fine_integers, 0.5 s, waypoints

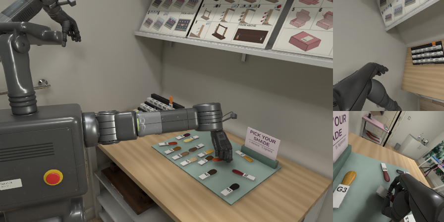R 110 -734 27, -3 -10 -99, -100 8 2, 10, tips 18 29 107, 18 64 108, 6 44 65, -10 41 58, -21 40 53. L 510 -123 509, 7 -4 -100, -86 50 -8, 96, tips 15 12 123, 21 -106 124, 4 -106 125, -13 -107 122, -28 -104 102. Base. Camera -660 -179 650, 87 -30 -39, -31 -95 3
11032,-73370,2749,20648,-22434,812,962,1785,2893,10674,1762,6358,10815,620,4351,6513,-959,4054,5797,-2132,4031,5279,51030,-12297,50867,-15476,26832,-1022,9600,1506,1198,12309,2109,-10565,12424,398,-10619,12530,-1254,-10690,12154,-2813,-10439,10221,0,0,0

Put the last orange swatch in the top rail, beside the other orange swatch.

11434,-73206,4008,21314,-22065,610,0,1820,3535,10399,1862,5558,10514,621,4451,6244,-1061,4172,5665,-2162,4207,5060,51040,-12284,50840,-15482,26835,-1024,9600,1506,1197,12309,2109,-10565,12424,398,-10619,12530,-1253,-10690,12154,-2813,-10439,10221,2,6,2
